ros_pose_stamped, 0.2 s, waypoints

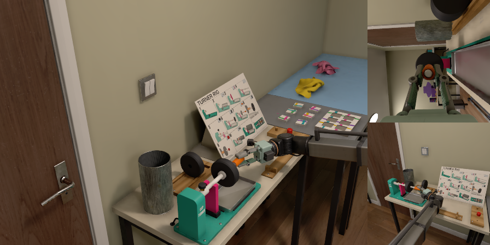R 902 220 132, 40 92 1, -1 1 -100, 24. Camera 295 1297 915, 56 -70 -45, -79 -61 -5
pose: {position: {x: 0.9022, y: 0.2204, z: 0.1325}, orientation: {x: -0.688, y: 0.148, z: -0.142, w: 0.696}}
gripper: {position: 0.0245}

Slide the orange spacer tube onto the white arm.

pose: {position: {x: 0.9023, y: 0.2574, z: 0.1325}, orientation: {x: -0.688, y: 0.147, z: -0.141, w: 0.697}}
gripper: {position: 0.0147}
